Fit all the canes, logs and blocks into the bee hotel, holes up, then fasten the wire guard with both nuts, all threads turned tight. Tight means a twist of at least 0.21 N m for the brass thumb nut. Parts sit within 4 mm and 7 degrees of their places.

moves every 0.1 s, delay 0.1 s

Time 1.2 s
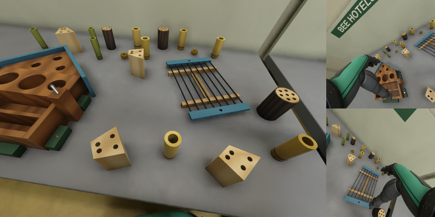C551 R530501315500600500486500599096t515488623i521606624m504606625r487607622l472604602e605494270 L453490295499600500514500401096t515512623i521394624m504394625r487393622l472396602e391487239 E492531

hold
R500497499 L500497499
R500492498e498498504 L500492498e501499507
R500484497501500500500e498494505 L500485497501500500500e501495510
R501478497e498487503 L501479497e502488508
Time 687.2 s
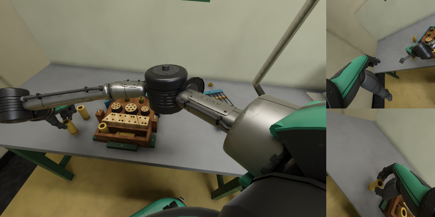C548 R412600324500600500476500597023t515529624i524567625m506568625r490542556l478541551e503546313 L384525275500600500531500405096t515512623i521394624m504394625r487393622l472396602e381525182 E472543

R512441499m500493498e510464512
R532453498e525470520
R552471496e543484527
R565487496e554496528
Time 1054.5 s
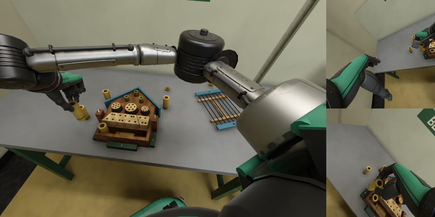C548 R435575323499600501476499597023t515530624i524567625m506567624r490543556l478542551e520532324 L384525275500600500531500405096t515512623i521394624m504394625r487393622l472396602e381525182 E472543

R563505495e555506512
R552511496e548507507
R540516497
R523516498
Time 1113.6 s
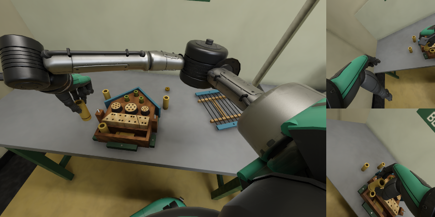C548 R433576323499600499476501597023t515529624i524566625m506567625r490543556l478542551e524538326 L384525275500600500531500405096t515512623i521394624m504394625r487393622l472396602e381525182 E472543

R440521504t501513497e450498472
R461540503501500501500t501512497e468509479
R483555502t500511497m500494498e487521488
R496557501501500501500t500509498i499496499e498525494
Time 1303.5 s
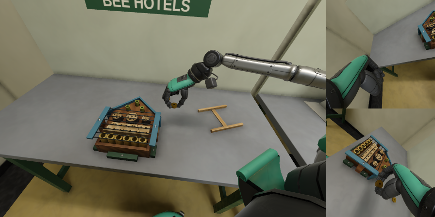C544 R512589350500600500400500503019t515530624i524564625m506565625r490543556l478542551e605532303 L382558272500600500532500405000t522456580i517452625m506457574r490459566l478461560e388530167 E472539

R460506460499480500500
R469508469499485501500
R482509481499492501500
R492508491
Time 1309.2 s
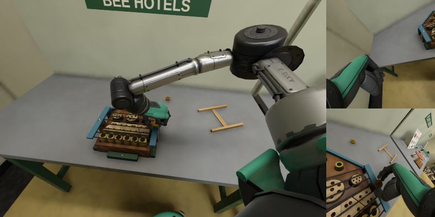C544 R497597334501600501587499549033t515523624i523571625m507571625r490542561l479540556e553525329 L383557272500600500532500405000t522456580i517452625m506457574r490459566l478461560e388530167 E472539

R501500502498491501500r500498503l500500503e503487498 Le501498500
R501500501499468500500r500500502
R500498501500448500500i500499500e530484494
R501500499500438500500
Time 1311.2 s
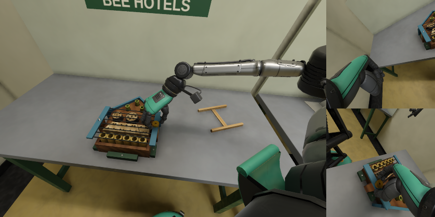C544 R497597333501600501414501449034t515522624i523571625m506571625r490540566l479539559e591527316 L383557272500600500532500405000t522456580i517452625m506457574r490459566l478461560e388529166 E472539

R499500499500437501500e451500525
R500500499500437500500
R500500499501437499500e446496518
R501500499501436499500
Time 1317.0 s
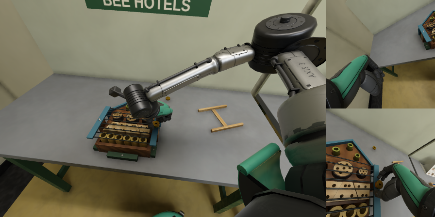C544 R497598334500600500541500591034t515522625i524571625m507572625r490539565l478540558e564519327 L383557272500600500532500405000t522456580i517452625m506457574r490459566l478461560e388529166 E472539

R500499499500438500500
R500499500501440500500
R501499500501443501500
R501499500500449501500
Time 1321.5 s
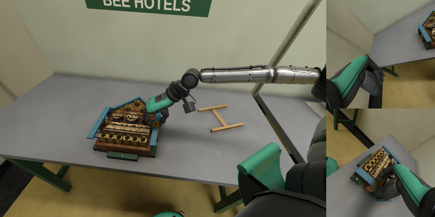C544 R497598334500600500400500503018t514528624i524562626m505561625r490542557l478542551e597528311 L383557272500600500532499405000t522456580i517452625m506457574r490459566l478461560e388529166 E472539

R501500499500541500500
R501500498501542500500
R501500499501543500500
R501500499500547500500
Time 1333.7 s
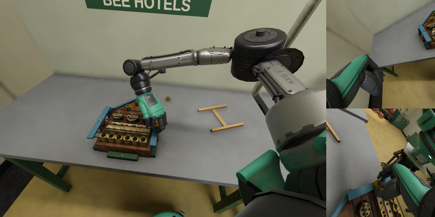C544 R497598333499600499563500422028t515525624i524568625m506568625r490540566l479539559e554526329 L383557272500600500532500405000t522456580i517452625m506457574r490459566l478461560e388529166 E472539

Ri500496500m500495500
Ri500496500m500495500
R500500500i500496500m500495500
Ri500496500m500495500
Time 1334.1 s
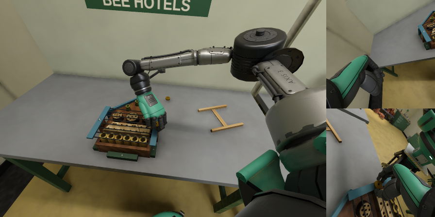C544 R497598333499600499563500423024t514524624i524564625m506562625r490540566l479539559e554526329 L383557272500600500532500405000t522456580i517452625m506457574r490459566l478461560e388529166 E472539

Ri500501500m500498500
Rt501508499i499497499m500497499r500500499
Rt502516496i499493498m499494497r500500497l500501498
R500500501500502500500t502518495i499492497m499493496l501500497
R500500500500520500500t502514496r500500497l501501497
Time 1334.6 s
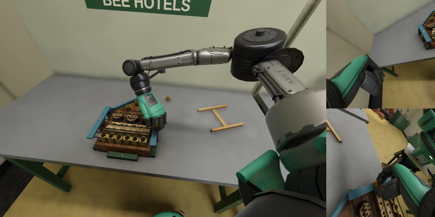C544 R497598333499600499563500422019t515527624i524562625m506559625r490540564l479539558e554526329 L383557272500600500532500405000t522456580i517452625m506457574r490459566l478461560e388529166 E472539

R500500500500543500500t502515496i498491497m500492496r500500497l501501497e525503497
R500499501500559500500t502516496m500492497r500500497
R501499501500563500500t502519495i498490497m500491496r500500497l500500498e546502490
R501499501500564501500t503521494i498489497m500490496r500501497l500500498
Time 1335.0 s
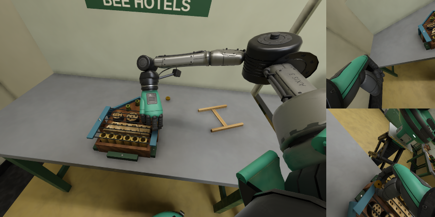C544 R497598333500600500508500400018t514527624i523562625m506559625r490540561l479540554e562527328 L383557272500600500532500405000t522456580i517452625m506457574r490459566l478461560e388529166 E472539

R501499500500564501500l500500498e554500480
R502499501500564501500r500501498l500501498
R502500501500563501500t505521494m499489495r500501498
R502500500500558501500e542501473
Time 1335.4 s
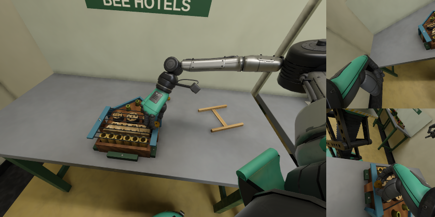C544 R496598333500600501427501431018t513528624i523562626m506560625r490541558l479540552e582528321 L383557272500600500532500405000t522456580i517452625m506457574r490459566l478461560e388529166 E472539

R502500500500552501500
R502500499500548501500i498488496r499501499l500501499
R502500499500545501500
R501500498500542500500
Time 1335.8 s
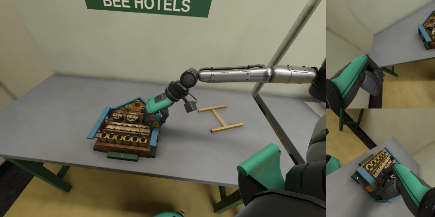C544 R496598334500600501400500497018t514528624i523562626m506560625r490542556l478541551e596529312 L383558272500600500532500405000t522456580i517452625m506457574r490459566l478461560e388529166 E472539

R501500498500541500500
R501500498500542500500
R501500499500543500500
R500500499500545500500
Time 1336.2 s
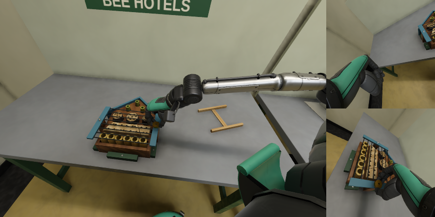C544 R497598334501600500415501553018t514528624i523562626m506560625r490542556l478542551e599530309 L383558272500600500532499405000t522456580i517452625m506457574r490459566l478461560e388529166 E472539

R500500499500551500500e470493524
R499500499500557500500
R499500499501561500500e443492535
R499500499501562500500e436494533 Le499501500
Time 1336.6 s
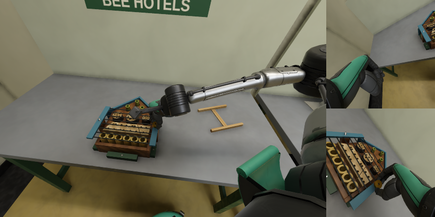C544 R497598334500600499472501596018t514528624i523562626m506559625r490542556l478542551e589528317 L383557272500600500532500405000t522456580i517452625m506457574r490459566l478461560e388529166 E472539

R498500499500563499500
R498500499500564499500t503516496i499491497m500492497r500501500
R498500499499564499500t501505499i500497499m500497499e444496512
R498500499499559499500t501500500i500501500m500501500r500499500e452479506
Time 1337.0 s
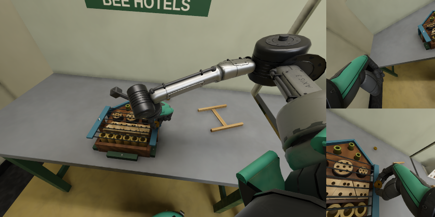C544 R497598334500600500557501582018t513527624i523562625m506559625r490543556l478542551e566528328 L383557272500600500532500405000t522456580i517452625m506457574r490459566l478461560e388529166 E472539

R498499500500538499500t501499500i500502500r500499500e467478501
R498500500500516499500t502498500i499502500m500501500 Le500501499
R499499500500503500500t502498500i500502500m500501499
Rt501495500i500506500m500505499r500500501l500499501
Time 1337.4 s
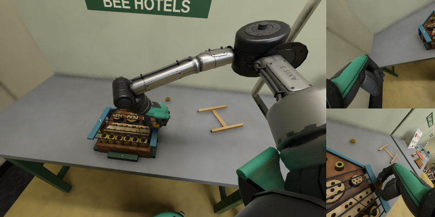C544 R497598334500600500587500549024t513525624i523564626m506563626r490542556l478542551e553522329 L382558272500600500532500405000t522456580i517452625m506457574r490459566l478461560e388529166 E472539

Rt501496500i500507500m500509499r500498503
R499500500t501499500i500505500r500499506l500499504
Rm501504500l501499503
Rr500500503l501499506
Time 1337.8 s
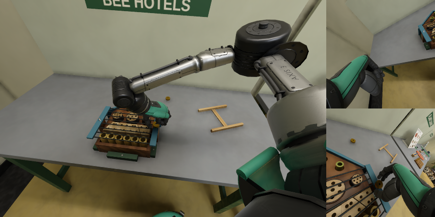C544 R497598334500600500587500549034t515522624i523571626m506572625r490540560l478540553e553523329 L383557272500600500532500405000t522456580i517452625m506457574r490459566l478461560e388529166 E472539

R501500500500496500500r500500502
R501500500500476500500r500500502l500499504e511492498
R500499501500453500500r500500502l500500502
R500499500501440500500r500500502e537487492
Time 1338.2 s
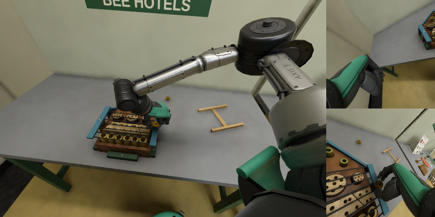C544 R497598334500600499575500567034t515523624i523571626m507572625r490540564l478539559e555521328 L383557272500600500532499405000t522456580i517452625m506457574r490459566l478461560e388529166 E472539

R501499499501437500500r500500502l501500501
R501499499500437500500
R500500499500437500500e569520475 Le500500500
R500500500501439500500
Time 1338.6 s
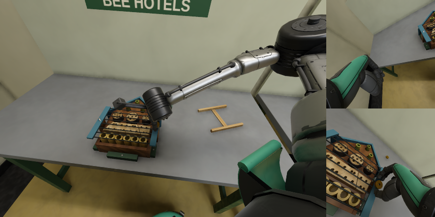C544 R497598334501600499496501600034t515523624i523571626m507572625r490540566l479539560e573519324 L383557272500600500532500405000t522456580i517452625m506457574r490459566l478461560e388529167 E472539

R501500500501441501500
R501498500500447501500
R501499500500453501500
R500500500500457501500
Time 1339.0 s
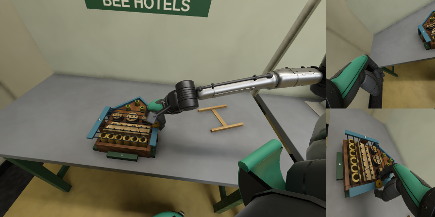C544 R496598333502600500426501568034t515523624i523571626m507572625r490540566l479539560e595527312 L383557272500600500532500405000t522456580i517452625m506457574r490459566l478461560e388529166 E472539

R500500501500459501500
R500499502500461501500
R500499501500461500500e495504504
R500500500500459500500
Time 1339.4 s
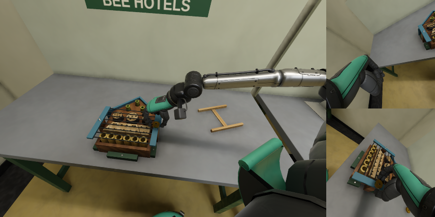C544 R497598333501600501401501517034t515523624i523571626m507572625r490540566l479539560e599528309 L383557272500600500532500405000t522456580i517452625m506457574r490459566l478461560e388529166 E472539

R500500499500456500500e484506514
R499499500500453501500
R499500499499447500500
R499499499500441500500
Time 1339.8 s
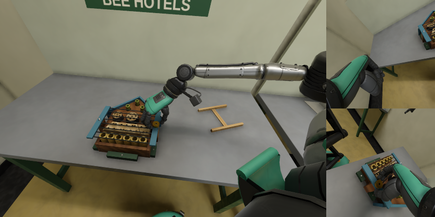C544 R497598333500600501410500456034t515523624i523571626m507572625r490540566l479539560e593529314 L383557272500600500532500405000t522456580i517452625m506457574r490459566l478461560e388529166 E472539

R500499499500437500500
R500500499500436500500e448499524
R500500499500436499500
R500500499501436499500e448493515
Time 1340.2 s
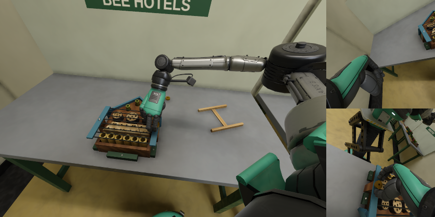C544 R497598333499600500476500403034t515523624i523571626m507572625r490540566l479539560e575531324 L383557272500600500532500405000t522456580i517452625m506457574r490459566l478461560e388529166 E472539

R501501499501437499500e453492510
R501500500501440499500t500502500i501497500m500498500
R501500501501459499500t500505500i501494500m500495500
R501500501501482499500i500494500
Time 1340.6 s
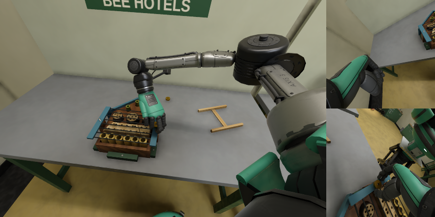C544 R497598333499600499557500418031t515524624i524569626m507571625r490540566l479539560e557529329 L383558272500600500532500405000t522456580i517452625m506457574r490459566l478461560e388529166 E472539

R501500501501496499500t500504500i500494500m500495500
Rt500499500i500494500m500495500
Ri500494500m500495500
R501500500i500499499m500495500
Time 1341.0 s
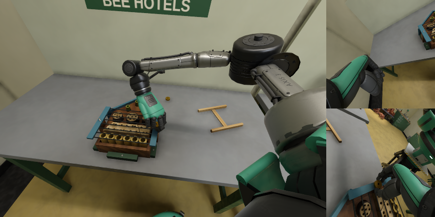C544 R497598333500600499563500423023t515525625i524563626m507564625r490540566l479539560e554529329 L383557272500600500532500405000t522456580i517452625m506457574r490459566l478461560e388529166 E472539

Rm500495500
Rm500495500
Rt501504499i499498499m500499499
Rt501511498i499494499m499496498r500500498l500500498
Rt502518496i498491498m499493496r500500497l500500497
R500500500500503500500t502517495m499492496
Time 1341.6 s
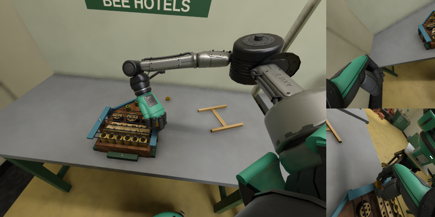C544 R497598333500600499563500422020t515526624i524562625m506560625r490540566l479539560e554529329 L383557272500600500532500405000t522456580i517452625m506457574r490459566l478461560e388529166 E472539

R500500500500521500500t502514496m500493497r500500497l501500497e510498499
R500500500500544500500r500500497
R500500500500558500500l501501498e537502494
R501499501500562501500t502516496i499491497r500500497l500500498
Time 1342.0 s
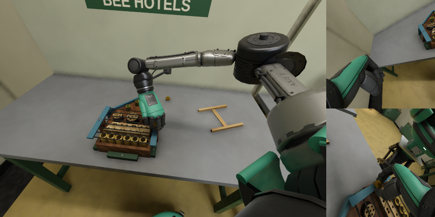C544 R497598333500600500538500408019t514527624i523562625m506560625r490540561l479539556e559528329 L383557272500600500532499405000t522456580i517452625m506457574r490459566l478461560e388529166 E472539

R501499501500562501500t503519495i499490497m499492497l500500498e551502485
R501500501500562501500t504521494i499489496m499491496r500501497l500500498
R501500501500562501500l500501498e550500477
R501499500500561501500r500501498
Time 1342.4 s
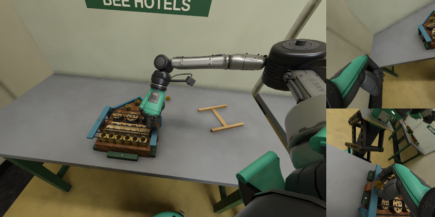C544 R497598333500600501455501411018t513528624i524561625m506560625r490540559l479540553e577529324 L383557272500600500532500405000t522456580i517452625m506457574r490459566l478461560e388529166 E472539

R502499500500557501500r500501499l500501499
R502500500499553501500
R502500500500549501500e526499479
R501500499500545501500t505519494m500490496r499501499l500501499
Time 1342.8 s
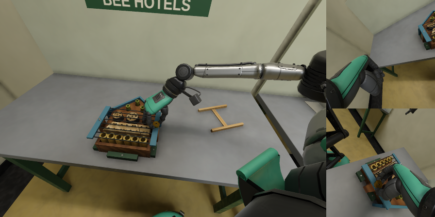C544 R497598334501600500404501471018t513528624i525562625m505560625r490542557l478541552e594530314 L383557272500600500532500405000t522456580i517452625m506457574r490459566l478461560e388529166 E472539

R501500499500542500500
R501500499500541500500
R501500499500542500500
R501500499500543500500
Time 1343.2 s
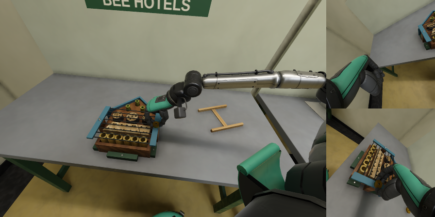C544 R497598334501600500405501530018t513528624i525562625m506560625r490542556l478542551e599530309 L383557272500600500532500405000t522456580i517452625m506457574r490459566l478461560e388529166 E472539

R500500499500546500500t505519495i497488496r500501500
R500500499501551500500
R499500499501555500500
R499500499500559500500e447495534
